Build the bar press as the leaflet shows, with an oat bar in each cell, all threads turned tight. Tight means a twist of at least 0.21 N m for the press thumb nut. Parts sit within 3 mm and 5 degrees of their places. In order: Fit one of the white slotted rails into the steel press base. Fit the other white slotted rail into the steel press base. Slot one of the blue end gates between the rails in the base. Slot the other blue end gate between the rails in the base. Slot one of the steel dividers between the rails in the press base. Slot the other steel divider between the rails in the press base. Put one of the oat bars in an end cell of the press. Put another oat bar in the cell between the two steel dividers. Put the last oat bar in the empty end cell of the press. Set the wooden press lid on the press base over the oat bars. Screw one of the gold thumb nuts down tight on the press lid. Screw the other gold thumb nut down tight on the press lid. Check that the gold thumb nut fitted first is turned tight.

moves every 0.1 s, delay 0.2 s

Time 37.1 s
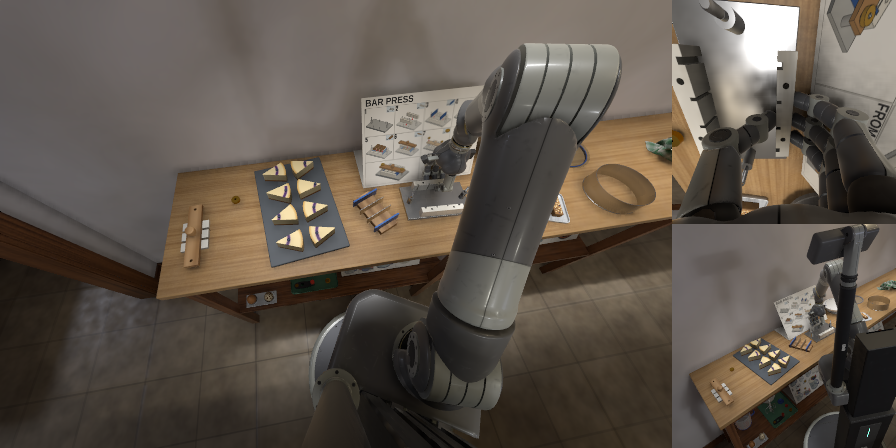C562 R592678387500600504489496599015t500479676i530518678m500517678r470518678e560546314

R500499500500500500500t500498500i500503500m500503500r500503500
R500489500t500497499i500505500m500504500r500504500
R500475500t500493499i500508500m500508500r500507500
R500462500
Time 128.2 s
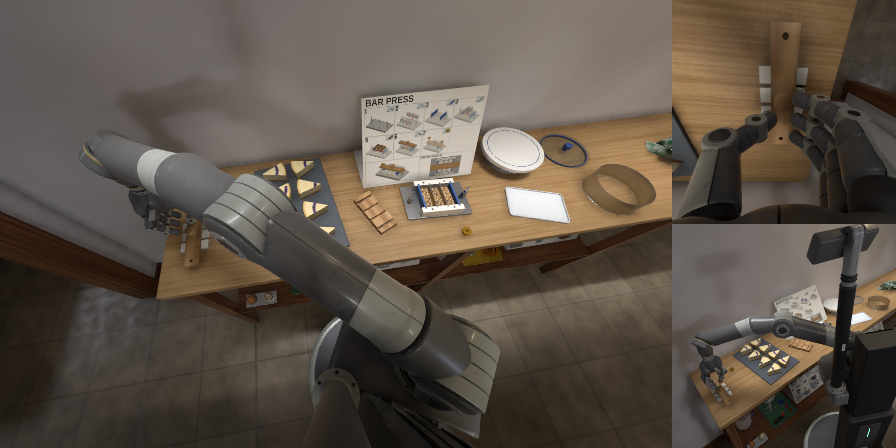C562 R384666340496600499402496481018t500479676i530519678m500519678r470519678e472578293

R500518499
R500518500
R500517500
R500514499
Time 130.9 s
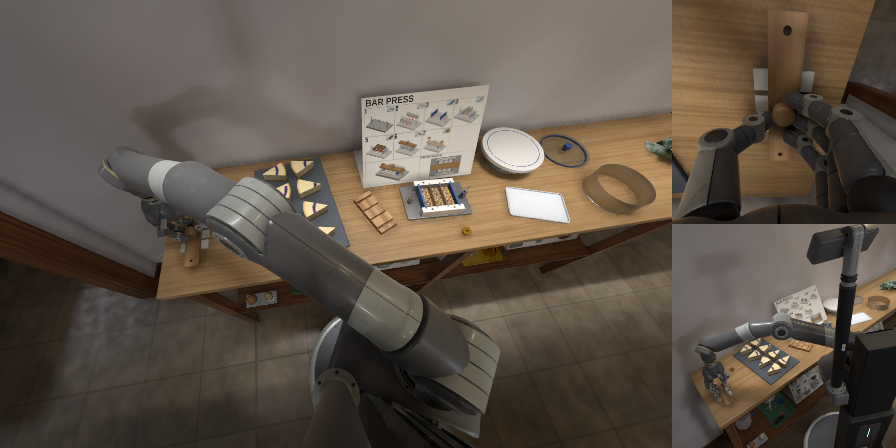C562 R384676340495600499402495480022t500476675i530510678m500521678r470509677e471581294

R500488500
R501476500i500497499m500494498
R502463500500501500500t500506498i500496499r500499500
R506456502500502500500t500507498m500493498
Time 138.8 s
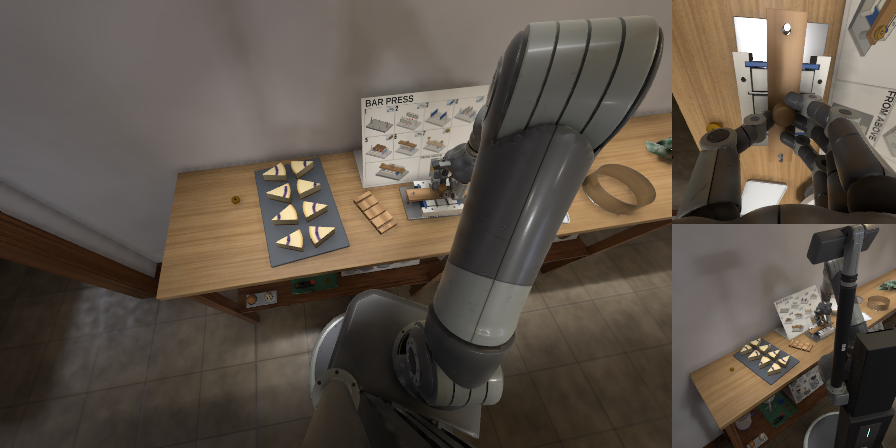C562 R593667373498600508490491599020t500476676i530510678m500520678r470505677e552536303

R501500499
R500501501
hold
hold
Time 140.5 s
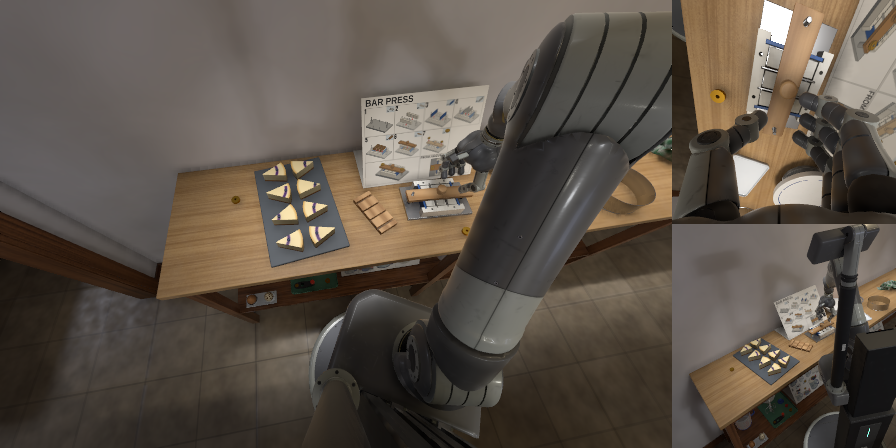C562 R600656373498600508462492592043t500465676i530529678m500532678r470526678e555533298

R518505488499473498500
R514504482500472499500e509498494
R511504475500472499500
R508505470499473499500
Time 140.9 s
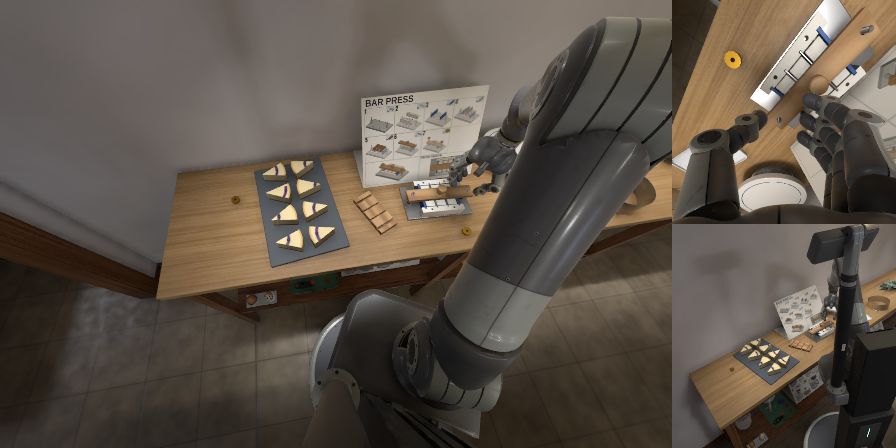C562 R608658369497600504427495568043t500465676i530532678m500532678r470531678e562535299

R505506464499473499500
R504508461499472499500
R503515461499473500500
R501523465499477500500
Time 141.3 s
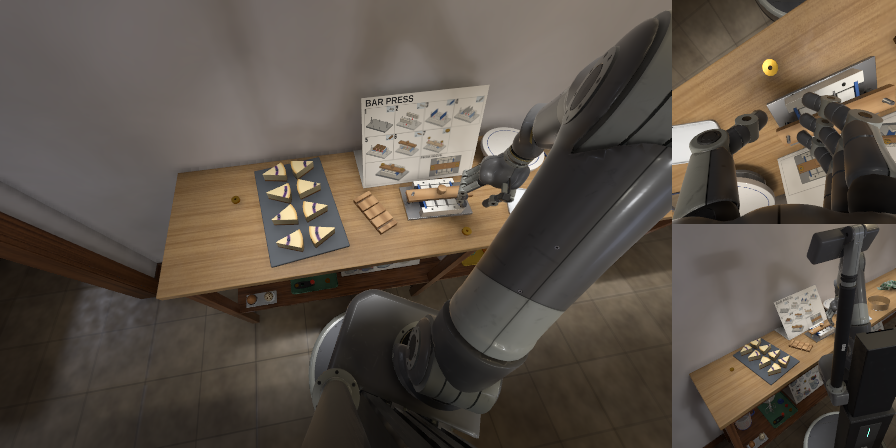C562 R611660355497600502405497532043t500465676i530532678m500532678r470531678e565531292

R501526477499485500500
R501523489499493500500
R500514496499497500500
hold
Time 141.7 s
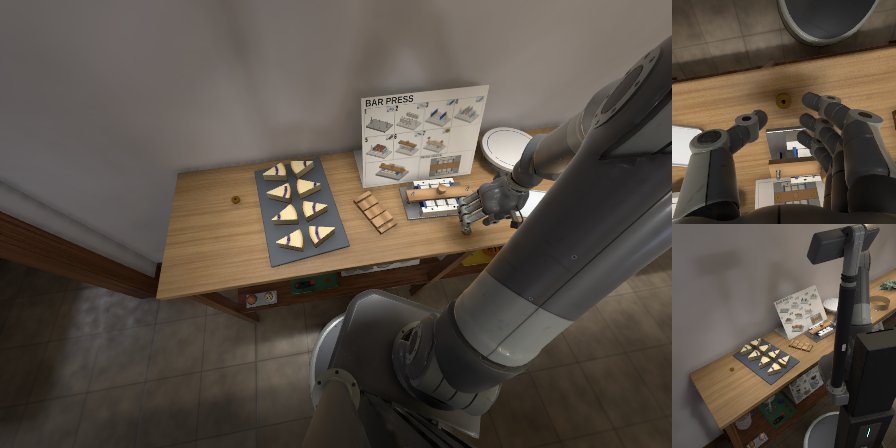C562 R612670342497600501400497503043t500465676i530532678m500532678r470531678e569530288

hold
hold
R500509501
R499517501
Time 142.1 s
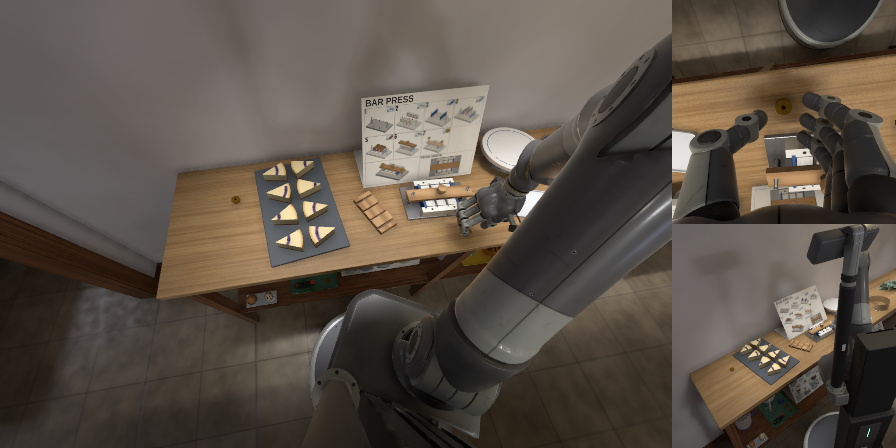C562 R612672342497600500400497501043t500465676i530532678m500532678r470531678e570531290

R499520500
R499518500501500499500
R499516500
R499512500
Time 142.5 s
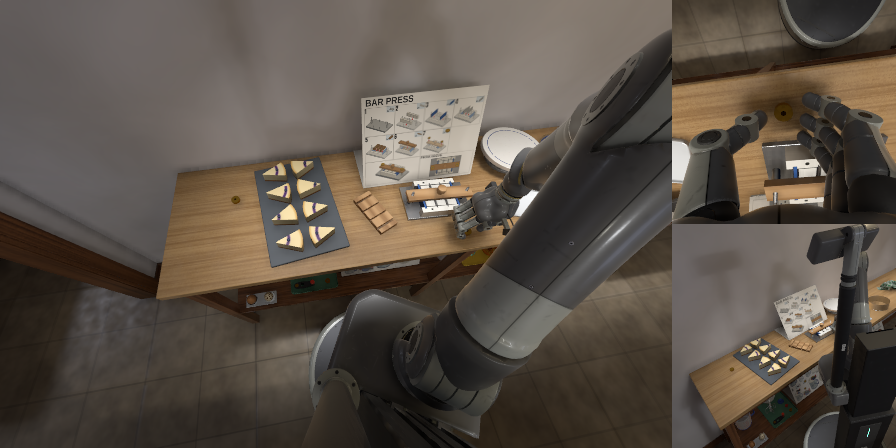C562 R611679342497600500400497501043t500465676i530532678m500532678r470531678e572534293

R500507500
hold
R499503499500500501500
hold
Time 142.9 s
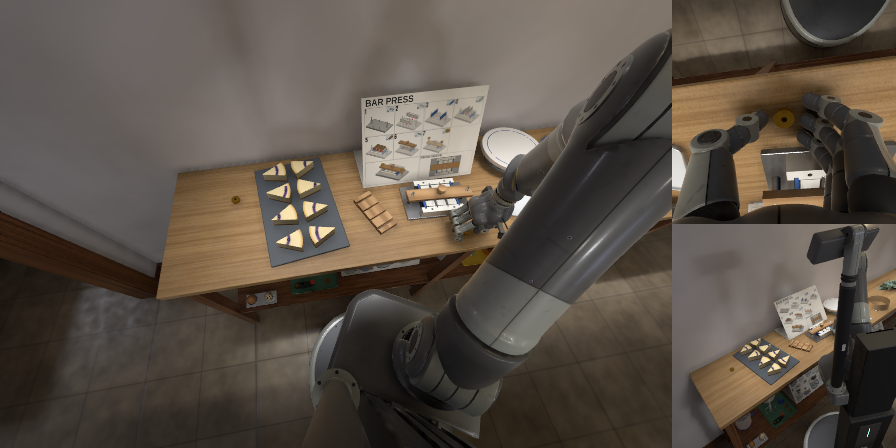C562 R612683342498600501400498502042t500466676i530532678m500532678r470531678e574536296

Rt500504500i500495500m500495500r500495500
Rt500508500i500493500m500493500r500493500
Rt500504499i500498499m500498499r500498499
Rt500507498i500497499m500497499r500498499
Rt500507498i500497499m500497499r500498499
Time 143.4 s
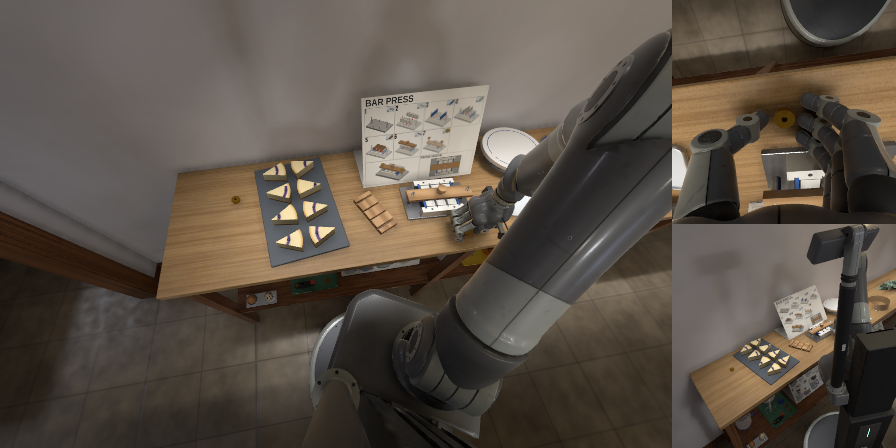C562 R612683342498600501400498502038t500467676i530528678m500528678r470528678e574535296

Ri500497500r500497500
hold
R499501500
Rt500503500m500498500r500499500
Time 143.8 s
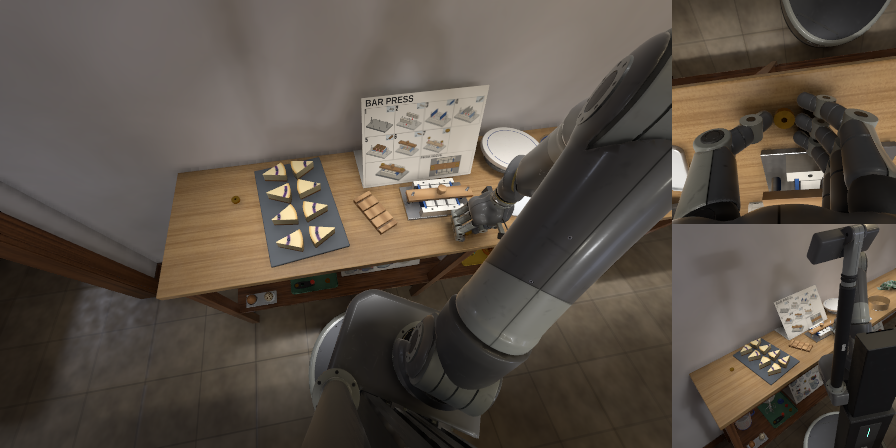C562 R612683342498600501400498502029t500473674i530525677m500525678r470525677e574536296

Ri500499500
Rt500503500r500499500
Ri500499500m500497500
R499500500t500503500i500499500r500499500
R499499500t500504500m500497499r500499500
R499496500i500499500m500496499
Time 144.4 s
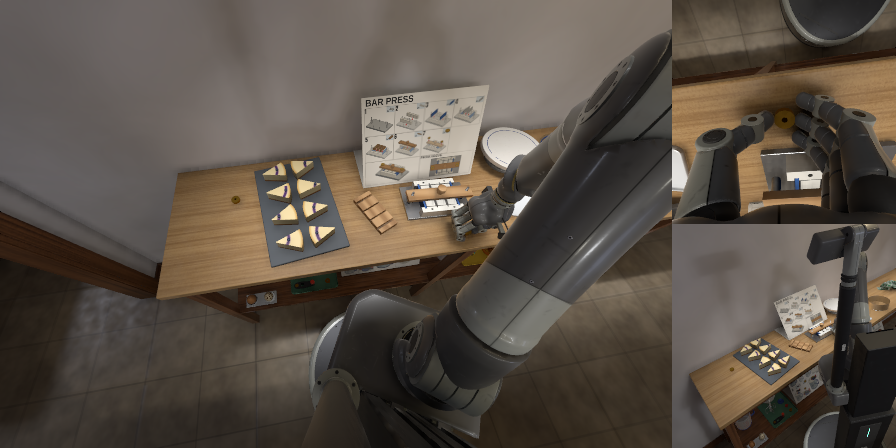C562 R611683342498600501400498502027t500474675i530523677m500525678r470523677e574536296

R500489499t500504499i500498500r500498500
R500482499m500495499
R500471500t500504499
R501462504i500499500m500494499r500499500e485487483
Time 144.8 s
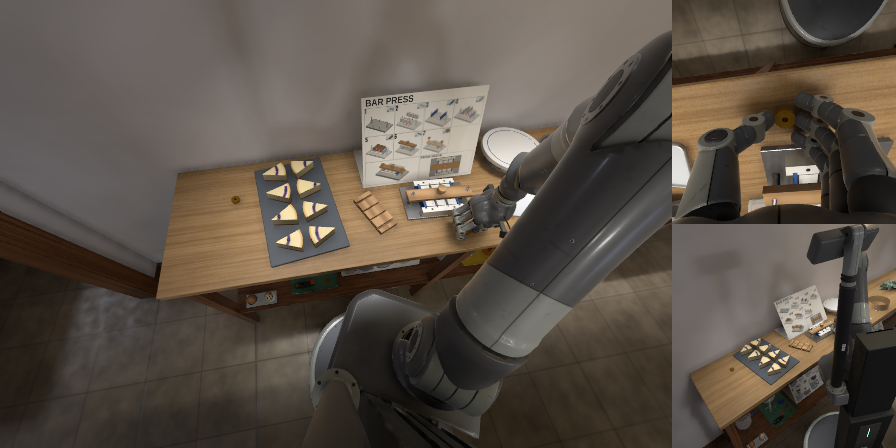C562 R611680342497600500400497502027t500476675i530522677m500525678r470522677e573535294

R501459515500498500500
R502462528499496501500i500499500r500499500
R504470541499494501500t500504499
R505479549499493501500
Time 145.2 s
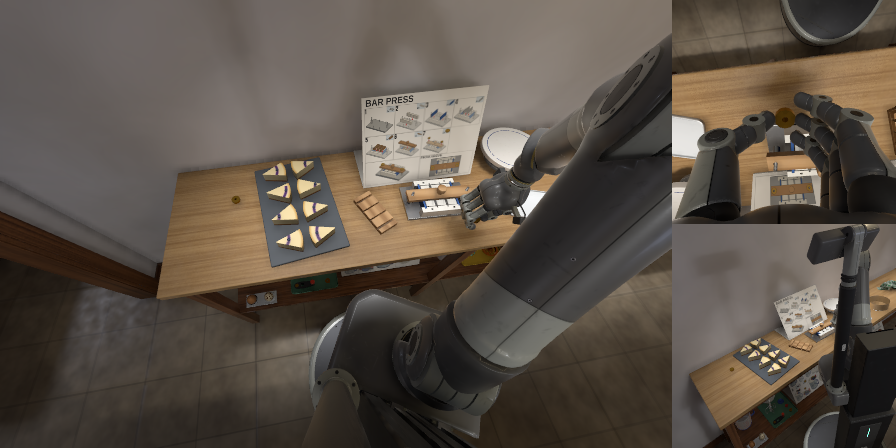C562 R612664346497600501400497499026t500476675i530521677m500525679r470521677e568530288

R504486551500492501500
R504492548500493501500
R503503537500495501500
R502511524501496501500
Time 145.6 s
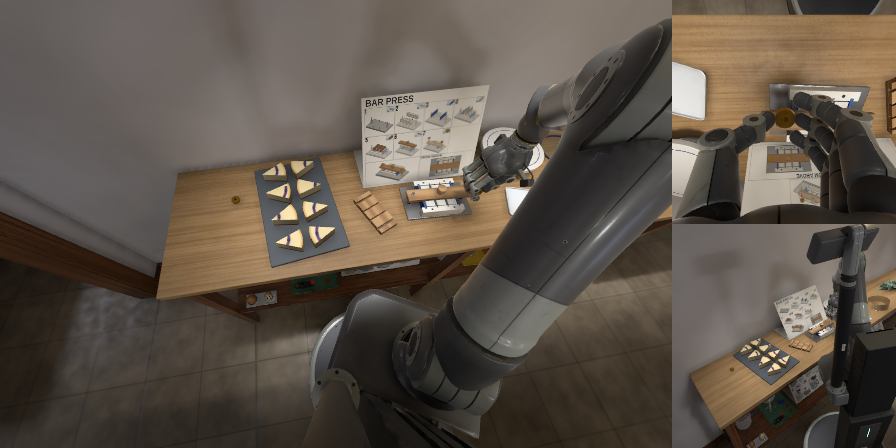C562 R613655367496600499401496489026t500476675i530520677m500525679r470520677e570534295

R500509512
hold
hold
hold
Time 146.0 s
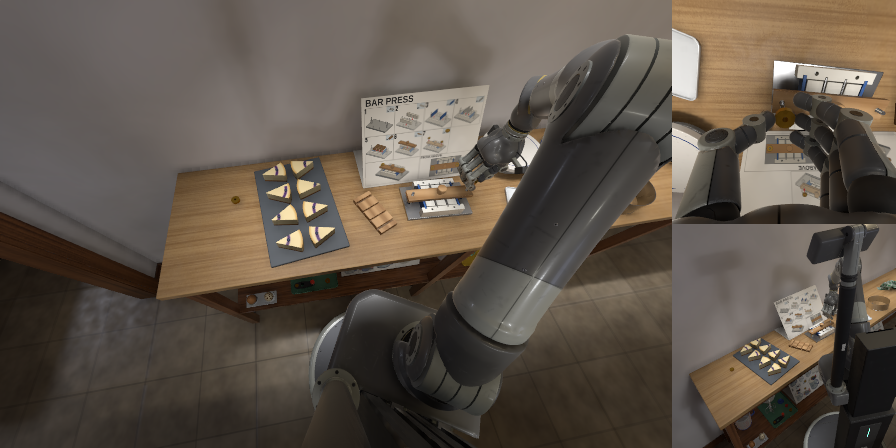C562 R614658376494600499401494484026t500476675i530520677m500525679r470520677e573540303

R502505499501500500500
R502510499502500500500
R502513499503500500500
R501512499
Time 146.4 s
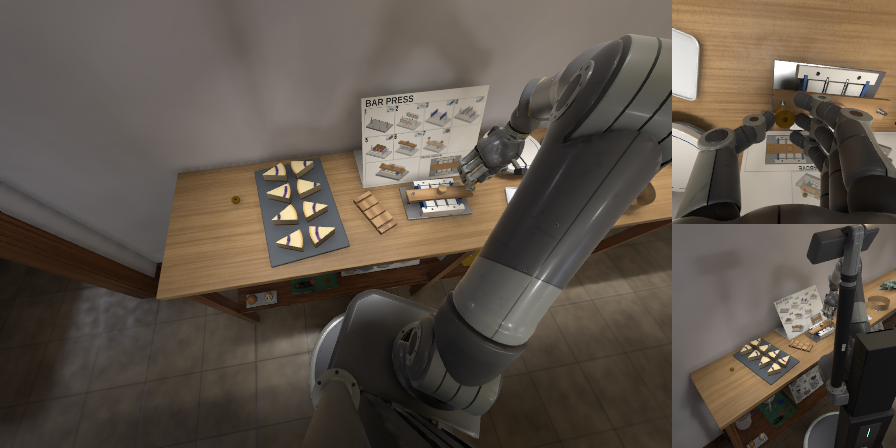C562 R614660376495600500401495484026t500476675i530520677m500525679r470520677e573540303

R501509499502500500500
R500506500
R500505500m500493498
R500505500
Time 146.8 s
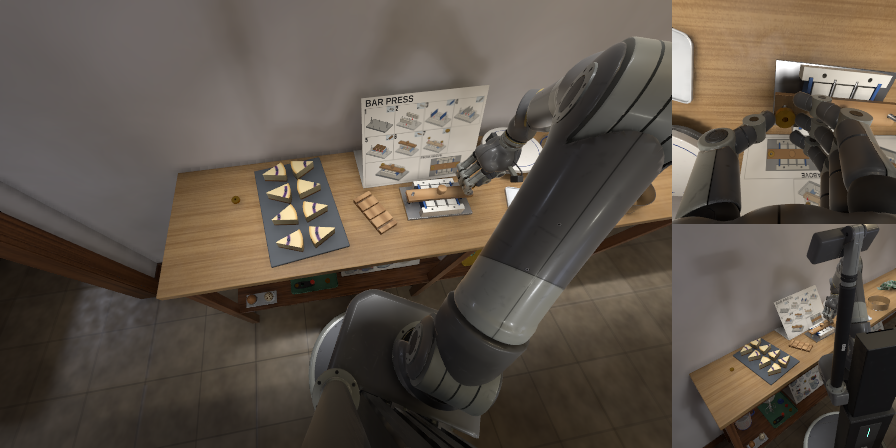C562 R615664376495600503401495484026t500476675i530520677m500525679r470520677e575541303

R500504499
hold
R500499500
hold
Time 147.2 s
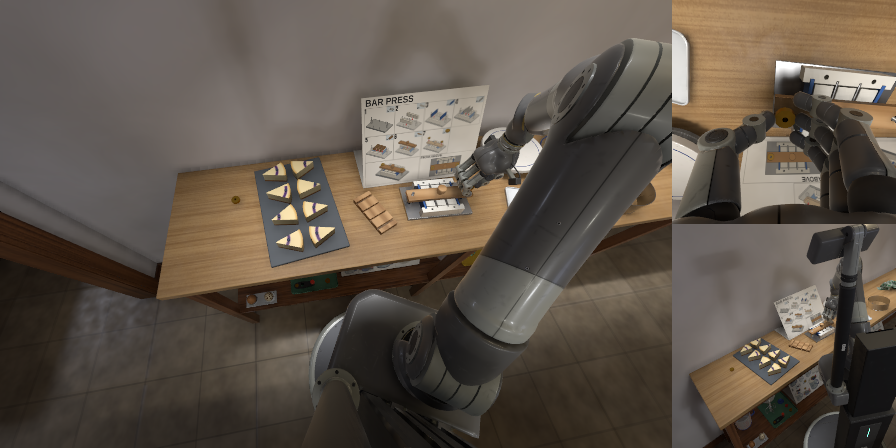C562 R615666375494600504401495484026t500476675i530520677m500525679r470520677e575541304

Rt500506499i500499500m500492498r500499500
R499501500499501499500t500509497i500497499m500490497r500497499
R499502500498503498500t500510497e492502506
R499503500498507497500t500510497i500497499m500489497r500497499
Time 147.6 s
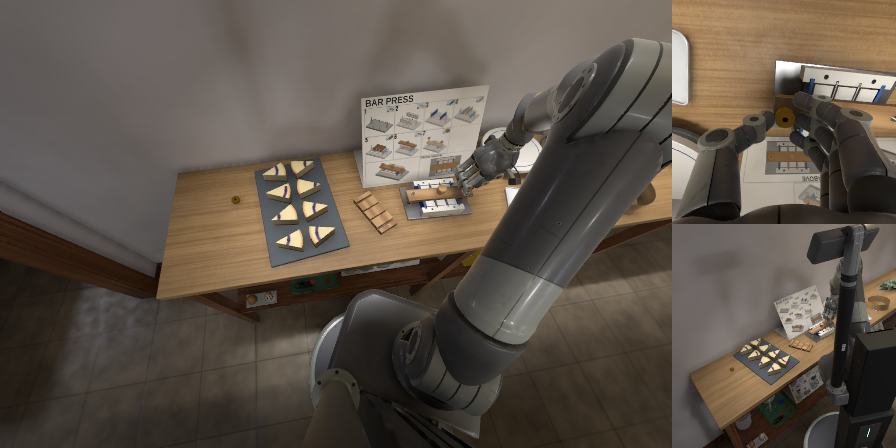C562 R615666376495600504401495484026t500476675i530520677m500525679r470520677e575541304

R499502500498513497500
R499502500498523498500i500498500r500498500
R498502501498533498500t500508497
R498502500499544499500
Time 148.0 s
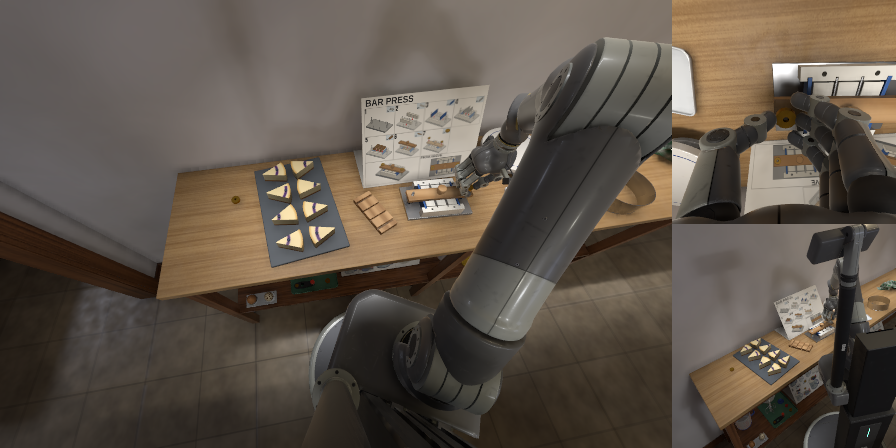C562 R614667375499600501400499500025t500478675i530517676m500526679r470517676e571542306

R498501500500553500500t500507498i500501500m500490497r500501500
R499501500500556500500t500506498m500492497e481505511
R499501500500556500500m500492498
R498501501500556500500i500501501r500501501
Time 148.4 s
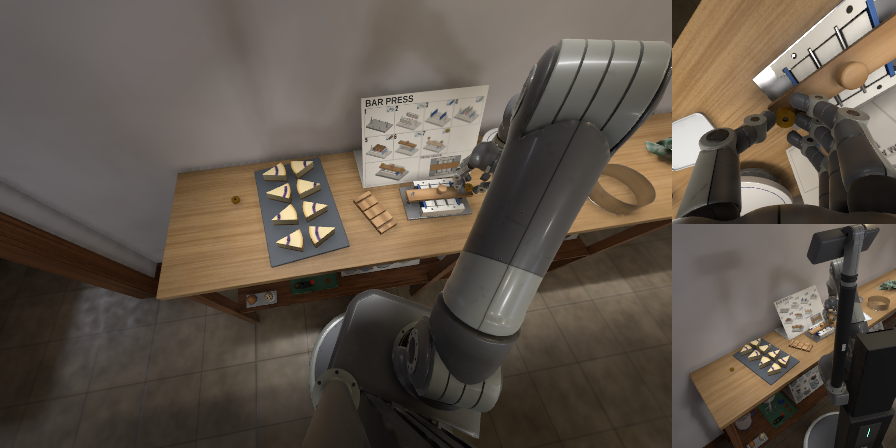C562 R614667376500600500424500565024t500477675i530516676m500525679r470516676e566543309

R499501501500556500500t500507498i500501500m500491498
R499501501500556500500t500508497i500499500e480509512
R499501501500557500500i500499500r500499500
R499501502500557500500t500508498
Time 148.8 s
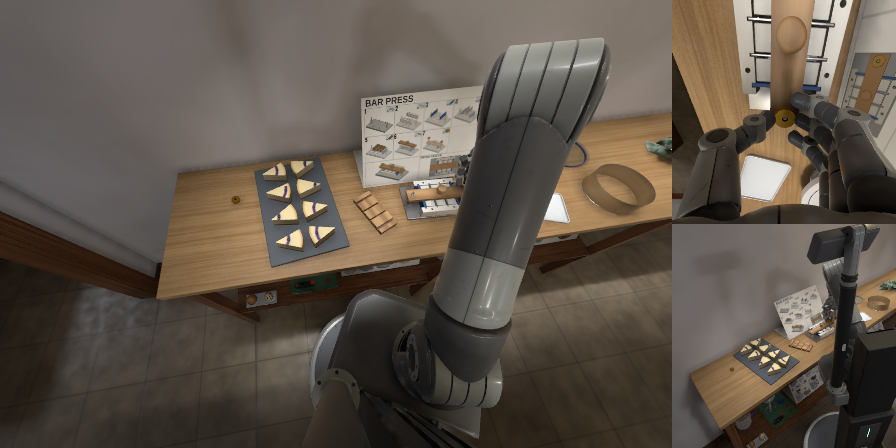C562 R614668375500600500499500600025t500476676i530517677m500524679r470517677e558545314

R500501502500556500500i500501500m500492498e480513513
R500500502501556500500t500507498r500500499
R500501502501556500500m500493498r500501500
R501501501500556500500t500507498m500494498e479518514
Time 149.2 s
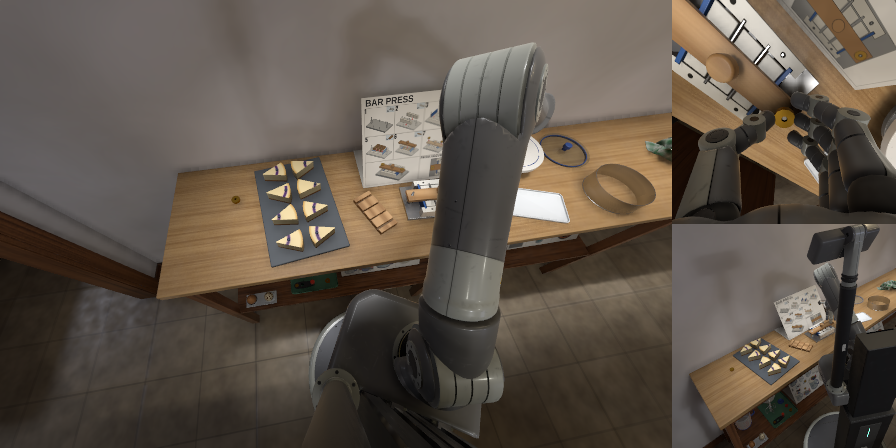C562 R614668375500600499575500566025t500476676i530517677m500523679r470517677e549550319

R501500501500556500500
R501500501500556500500
R501500500500556500500
R501501500500556500500m500493498e479527515
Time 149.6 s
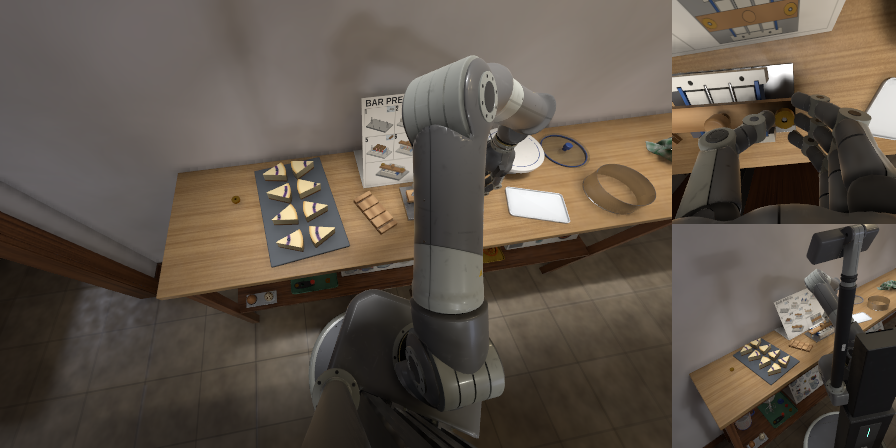C562 R614667375500600500599500487025t500476676i530518677m500524679r470517677e541557324

R501501500500557500500
R501500500500557500500
R502500500500556500500
R501500500500556500500
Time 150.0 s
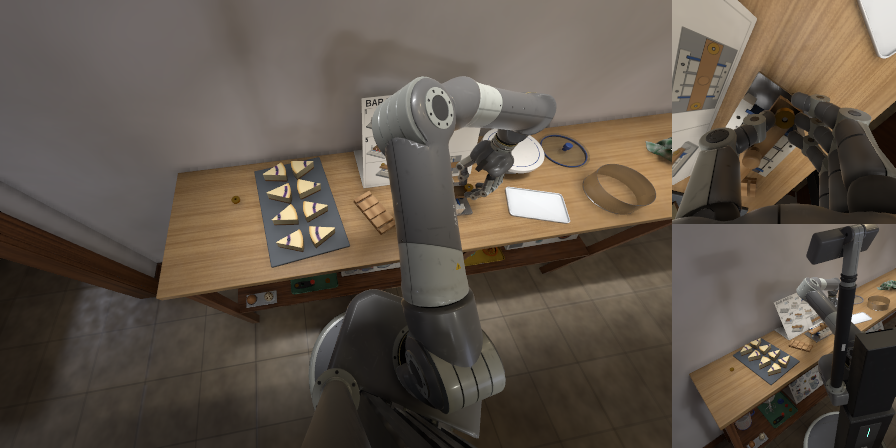C562 R614668375500600500554500416025t500476676i530518677m500524679r470517677e532568330

R501500500500556500500e487532511
R501501499500556500500
R501501499499556500500
R500500499500556500500
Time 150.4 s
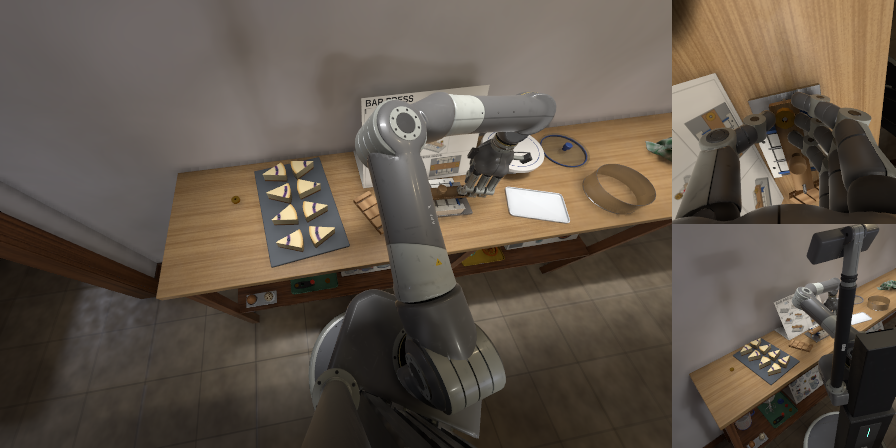C562 R614667376500600501472501404025t500476676i530518677m500524679r470517677e526580335

R500500499500555500500t500505498i500501500m500493498r500501500e495534508
R500500499500556501500
R500501500500554501500
R500500500500544500500t500507498
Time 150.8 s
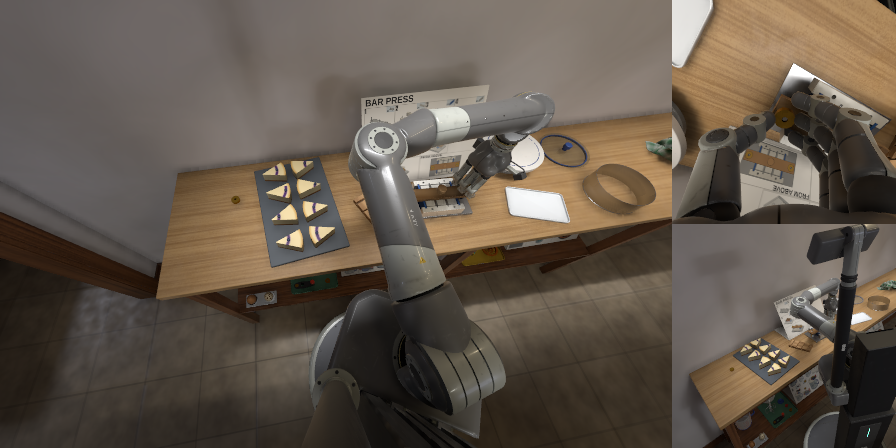C562 R614667376500600500409500458025t500476676i530518677m500524679r470518677e522595339

R500500500500532500500t500508498i500499500m500492498r500499500e500524503
R500500500500518500500
Rt500509497i500498500r500498500
Rt500508498i500499500r500499500
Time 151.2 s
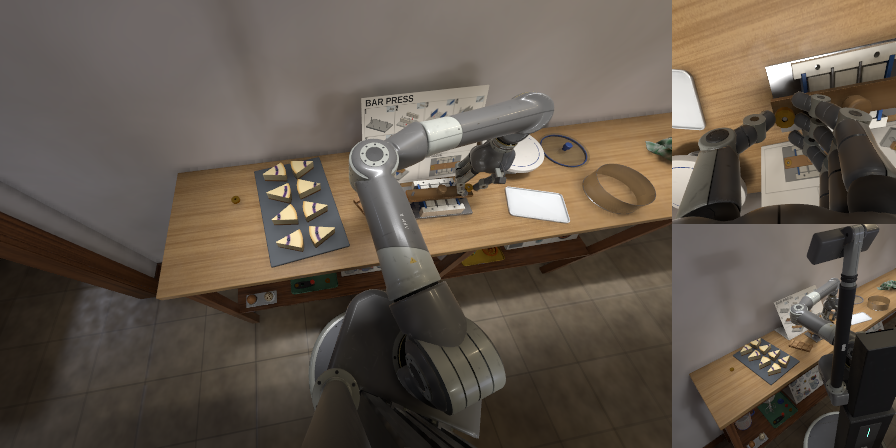C562 R614668375501600500402501517024t500476676i530518677m500524679r470518677e522607341

Rt500507498m500493498
Rt500504498i500501500m500495498r500501500
Rt500501499m500498499
R499500500500497500500t500499500m500501500
R499500500500487500500t500498500i500502500m500502500r500502500
R500500500500476500500t500497500i500504500m500504500r500504500e500489499
